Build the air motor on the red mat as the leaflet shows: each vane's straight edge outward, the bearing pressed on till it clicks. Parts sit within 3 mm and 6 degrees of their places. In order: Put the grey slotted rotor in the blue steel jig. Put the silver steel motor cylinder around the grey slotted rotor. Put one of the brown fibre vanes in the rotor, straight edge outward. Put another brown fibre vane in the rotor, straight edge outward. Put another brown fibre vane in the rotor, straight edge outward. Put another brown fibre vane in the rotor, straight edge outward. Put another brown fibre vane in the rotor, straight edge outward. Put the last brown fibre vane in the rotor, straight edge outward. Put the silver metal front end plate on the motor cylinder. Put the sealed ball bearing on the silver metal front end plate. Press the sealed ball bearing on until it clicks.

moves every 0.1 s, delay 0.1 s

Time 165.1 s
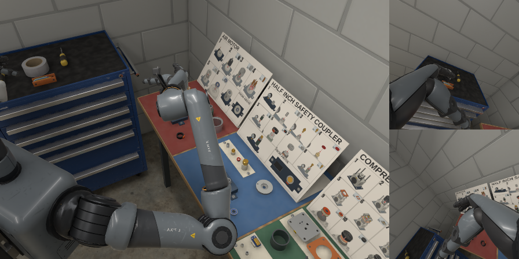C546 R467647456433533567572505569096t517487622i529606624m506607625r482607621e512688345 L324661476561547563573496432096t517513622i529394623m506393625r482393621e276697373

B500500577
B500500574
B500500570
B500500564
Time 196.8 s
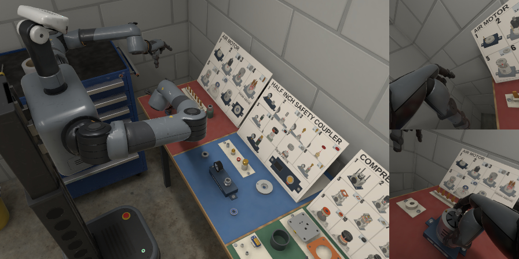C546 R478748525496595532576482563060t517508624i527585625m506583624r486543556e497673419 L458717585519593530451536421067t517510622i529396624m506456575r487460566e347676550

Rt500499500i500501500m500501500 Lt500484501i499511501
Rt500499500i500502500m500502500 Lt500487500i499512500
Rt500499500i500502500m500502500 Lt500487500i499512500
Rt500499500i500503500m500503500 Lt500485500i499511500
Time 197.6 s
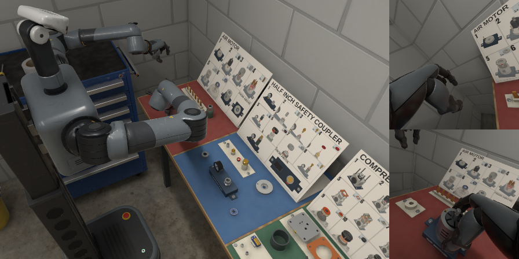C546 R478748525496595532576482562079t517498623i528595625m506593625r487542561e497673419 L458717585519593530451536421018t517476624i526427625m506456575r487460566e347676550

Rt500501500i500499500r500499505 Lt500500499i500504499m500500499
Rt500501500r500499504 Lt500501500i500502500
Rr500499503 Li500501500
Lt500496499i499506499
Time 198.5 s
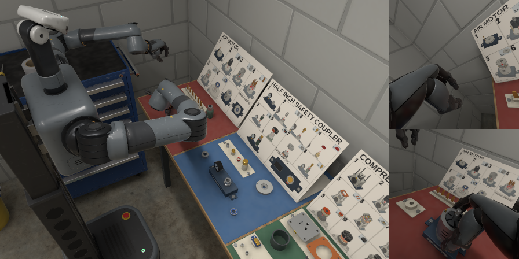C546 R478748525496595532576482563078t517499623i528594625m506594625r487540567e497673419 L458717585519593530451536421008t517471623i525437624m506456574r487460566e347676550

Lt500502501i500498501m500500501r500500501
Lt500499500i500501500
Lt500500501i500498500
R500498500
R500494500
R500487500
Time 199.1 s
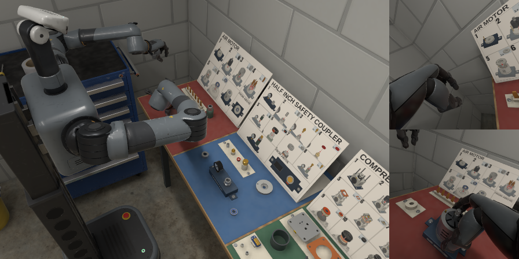C546 R478747525496595532576482563078t517499623i528594625m506594625r487540567e497672419 L458717585519593530451536421009t517471624i525436625m506456575r487460567e347676550

R500478499
R501469498
R502464497
R506465491499501499500 L501500499
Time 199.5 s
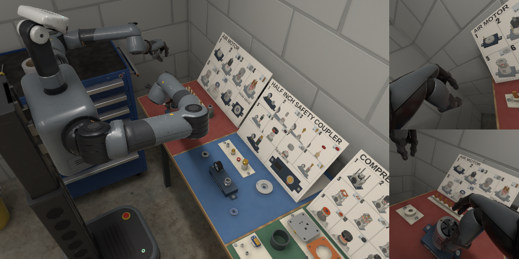C546 R478735524496594533576482562078t517499623i528594625m506594625r487540567e499665417 L458717585519593530451536421009t517471624i525436625m506456575r487460567e347676550

R513472481498503498500 L502501498
R520481471498505498500 L505504497500500501500
R527489461497506498500 L510507496500500502500
R531494455496507497500 L514509495500501502500
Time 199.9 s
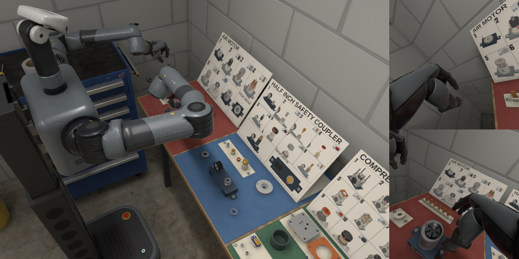C546 R487725513501595530579481558078t517499623i528594625m506594625r487540567e502657406 L461719584517594530450535420009t517471624i525436625m506456575r487460567e350678550

R532496452496508496500 L515511494500501503500
R532497452496508496500 L516512493500500503500
R532497453496507496500 L517512493501500503500
R533497452497507496500 L517513493500501503500
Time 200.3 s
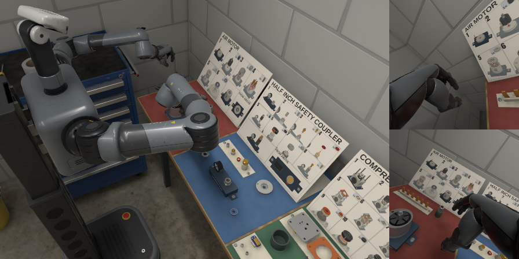C546 R501724492510597524584479550078t517499623i528594625m506594625r487540567e504652388 L467724582513594530448533421009t517471624i525436625m506456575r487460567e358684551

R533497452497508496500 L516513492500501503500
R533496452497508496500 L516513493500501503500
R532496453497508495500 L515513493500501503500
R532496453497508495500 L514513494500500503500
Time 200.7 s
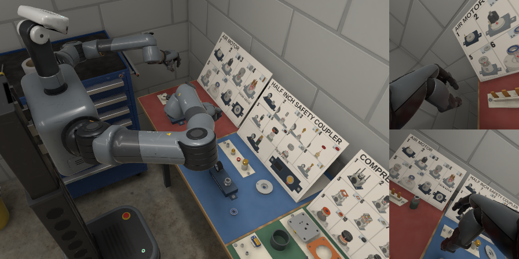C546 R515722471518596519588475540078t517499623i528594625m506594625r487540567e500648370 L474730579509595530445530422009t517471624i525436625m506456575r487460567e366689550

R533496453497508496500 L513513495500500503500
R533496453497508496500 L513514495500501502500
R532497453498507495500 L513514494500501502500e515501499
R530497455498507495500 L512514495500500502500e516495501
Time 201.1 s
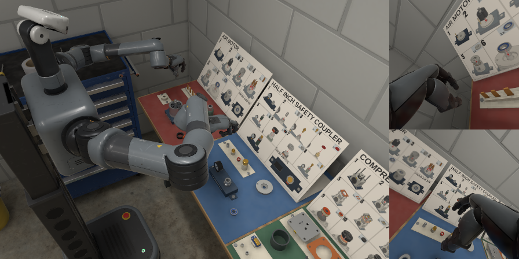C546 R530720450527595514590470531078t517499623i528594625m506594625r487540567e493645353 L480737576506595529444527422009t517471624i525436625m506456575r487460567e373692550

R527496460498507496500 L512513496500500502500e517493502
R522497468499505496500 L512515495500501502500e517494502
R515498479499503497500 L512514496500501502500e517494501
R508499488499502499500 L510514497500500502500e516495500
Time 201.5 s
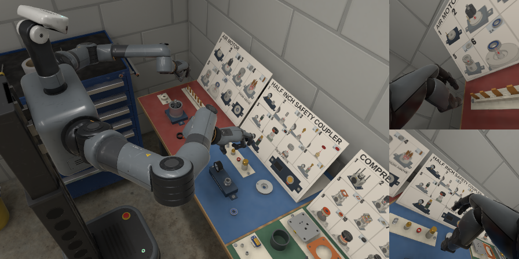C546 R540719436533594510591466525078t517499623i528594625m506594625r487540567e487644345 L485743574503596529442525422009t517471624i525436625m506456575r487460567e381689550

L508515497e514495500
L506515498500500501500e511498499
L503513499e507500499
R500500500 L501511500e503502499
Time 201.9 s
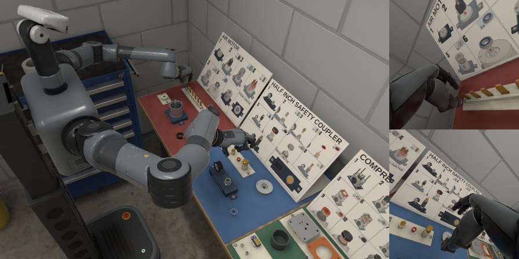C546 R541719434533594509591466524078t517499623i528594625m506594625r487540567e486643345 L488749573501596529442524422009t517471624i525436625m506456575r487460567e386688550

L500507500e501503499
L500504500
hold
hold
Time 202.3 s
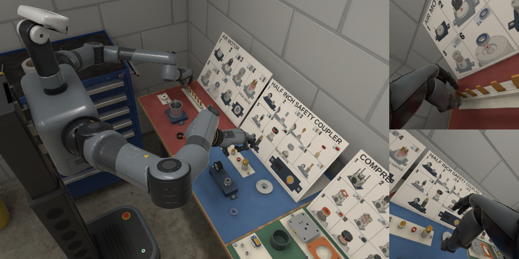C546 R541719434533594509591466524078t517499623i528594625m506594625r487540567e486644345 L488752573501596529442524422009t517471624i525436625m506456575r487460567e386689550

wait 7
L500500499
L500500497e501495501
L500500496e502493502
L500500496e502493502
hold
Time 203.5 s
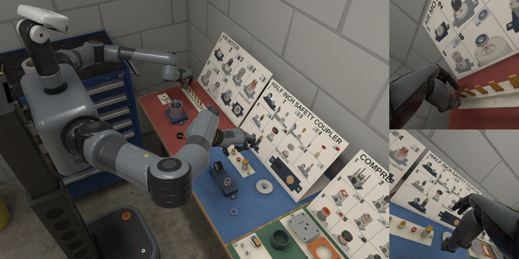C546 R541719434533594509591466524078t517499623i528594625m506594625r487540567e486644345 L488752572501596529442524422009t517471624i525436625m506456575r487460567e387687550

L500499499
hold
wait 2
Lt500490498i499505498
hold
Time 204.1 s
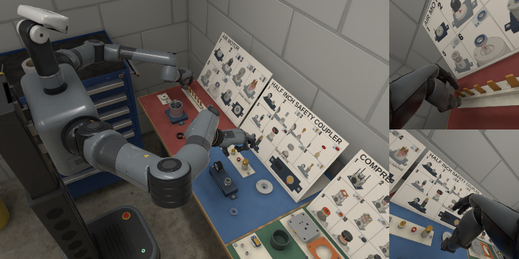C546 R541719434533594509591466524078t517499623i528594625m506594625r487540567e486643345 L488752571501596529442524422006t517469624i525437624m506456575r487460567e387686550

Lt500491498i499505498
Lt501492498i499505498
Lt501493499i499505498
Lt501493499i499505498
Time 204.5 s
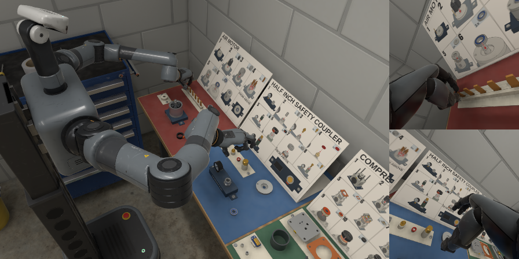C546 R541719434533594509591466524078t517499623i528594625m506594625r487540567e486643345 L488752571501596529442524422000t517459622i524443622m506456575r487460567e387686550

Lt502494499i500505498
Lt502492497
Lt503489496
Lt503489495
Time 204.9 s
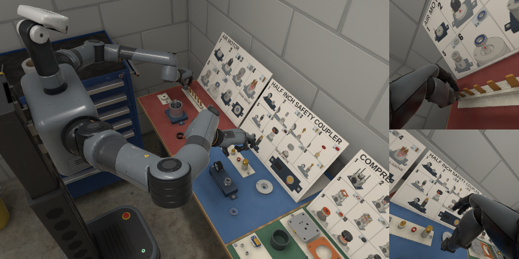C546 R541719434533594509591466524078t517499623i528594625m506594625r487540567e486643345 L488752571501596529442524422000t518456622i525442622m506456575r487460567e387686550

Lt504489495
Lt504489495
hold
L500498500
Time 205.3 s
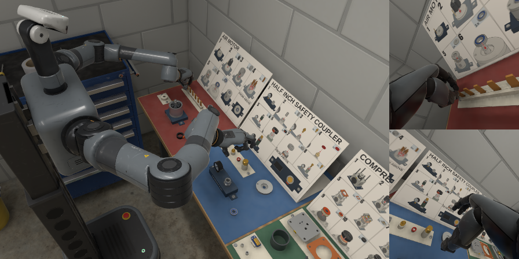C546 R541719434533594509591466524078t517499623i528594625m506594625r487540567e486643345 L488752571501596529442524422000t519455621i525441622m506456575r487460567e387686550

L499494499
L498487496499502500500
L497480492499505501500
L495470486498509502500
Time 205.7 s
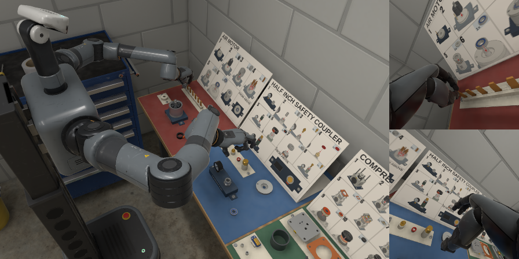C546 R541719434533594509591466524078t517499623i528594625m506594625r487540567e486643345 L488746569501596529439523424000t519455621i525441622m506456575r487460567e385684552

L493463479497512502500
L491460473497515503500
L490462468497519503500
L488470462496523503500
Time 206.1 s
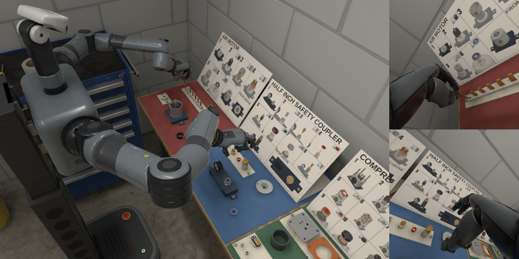C546 R541719434533594509591466524078t517499623i528594625m506594625r487540567e486643345 L484730558504597525423519439000t519455621i525441622m506456575r487460567e377674555

L486478457496526504500
L484487452496529504500
L483494449495531503500
L484498451496530502500
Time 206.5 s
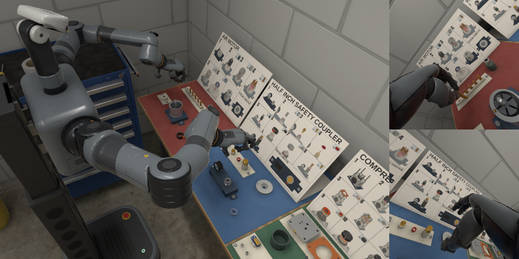C546 R541719434533594509591466524078t517499623i528594625m506594625r487540567e486643345 L478723538509598517404513476000t519455621i525441622m506456575r487460567e367666555

L487501457497526501500
L490509468497520501500
L493514478498514500500
L496517488499508500500
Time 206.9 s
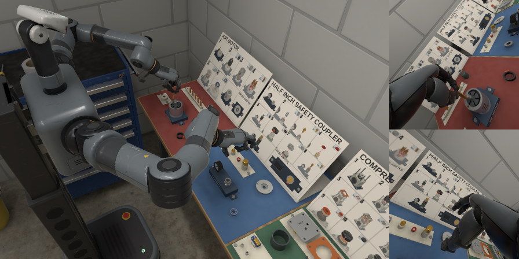C546 R541719434533594509591466524078t517499623i528594625m506594625r487540567e486643345 L473726523513599511401513506000t519455621i525441622m506456575r487460567e363665554

L498517495
L499513498499501500500
L500507499499501500500
L500503500
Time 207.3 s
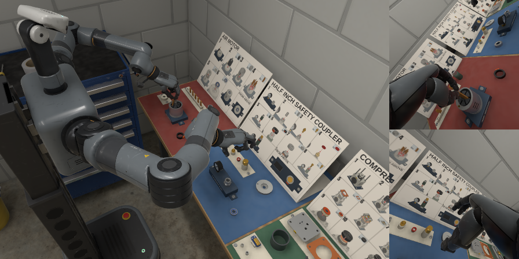C546 R541719434533594509591466524078t517499623i528594625m506594625r487540567e486643345 L473731522513599510401513509000t519455621i525441622m506456575r487460567e363667554

L500501500
hold
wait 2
L499500500501501497500
L498499499502503494500
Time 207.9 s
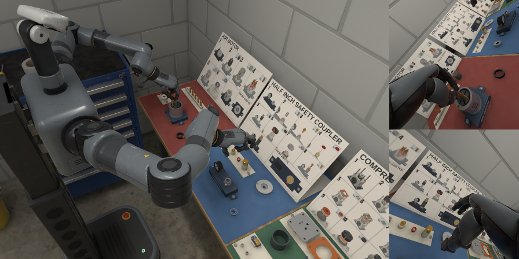C546 R541719434533594509591466524078t517499623i528594625m506594625r487540567e486643345 L473731522514599509401513509000t519455621i525441622m506456575r487460567e362667554

L497499498504504490500
L497500498505505488500
L497500498505505488500
L497501497504505490500
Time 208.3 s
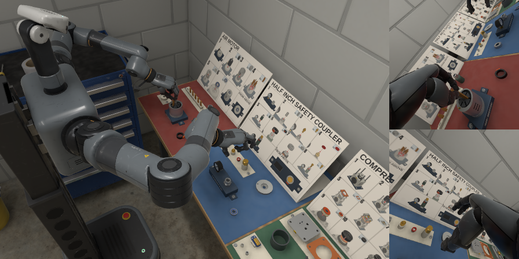C546 R541719434533594509591466524078t517499623i528594625m506594625r487540567e486643345 L472731521529595514405527516000t519455621i525441622m506456575r487460567e357666553

L498502498502503494500
L500503500
hold
hold
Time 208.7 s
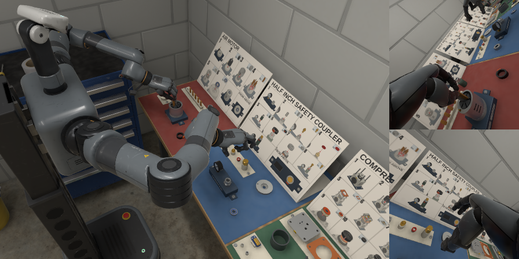C546 R541719434533594509591466524078t517499623i528594625m506594625r487540567e486643345 L472732521537592515408534520000t519455621i525441622m506456575r487460567e355666553

hold
hold
hold
L499500499501500498500
L499501499502499497500
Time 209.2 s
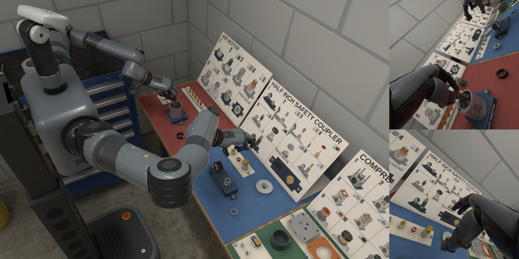C546 R541719434533594509591466524078t517499623i528594625m506594625r487540567e486643345 L472732521538591516408535520000t519455621i525441622m506456575r487460567e355667553

L498502498502498496500
L498502499502498495500
L499503499
L500504500500499499500
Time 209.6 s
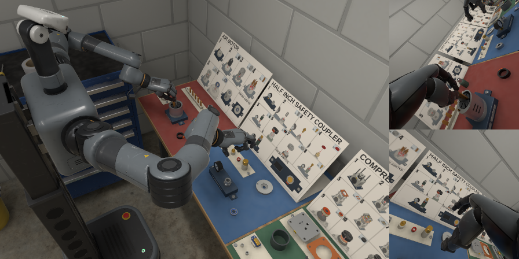C546 R541719434533594509591466524078t517499623i528594625m506594625r487540567e486643345 L471732520543588519410539519000t519454621i525441622m506456575r487460567e353670552

L500505500500499500500
L500506501
hold
hold
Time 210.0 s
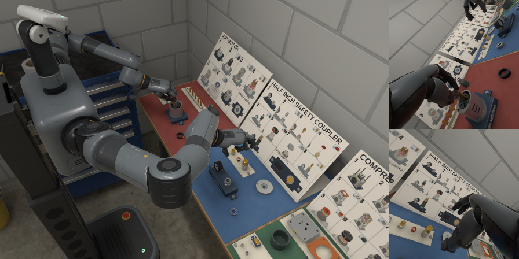C546 R541719434533594509591466524078t517499623i528594625m506594625r487540567e486643345 L471733520543588519410540518000t519452620i525439623m506456575r487460567e352671552

hold
L500502501
L500500501
L500499500
L500498500
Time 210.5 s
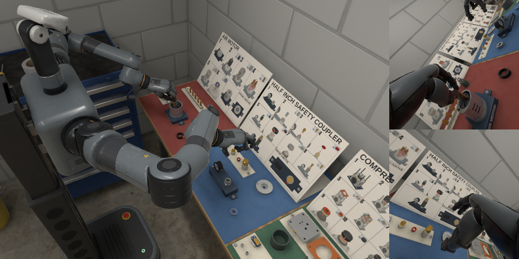C546 R541719434533594509591466524078t517499623i528594625m506594625r487540567e486643345 L471733520542588519410539518000t519452620i525439623m506456575r487460567e353671552

L500498500
hold
hold
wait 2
L499499500499500499500
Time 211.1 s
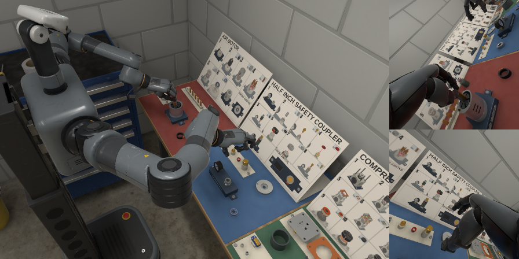C546 R541719434533594509591466524078t517499623i528594625m506594625r487540567e486643345 L471732520542589519410539518000t519452620i525439623m506456575r487460567e353670552

L498498501498500499500
L496498501497501499500
L496499501496501498500
L498502501
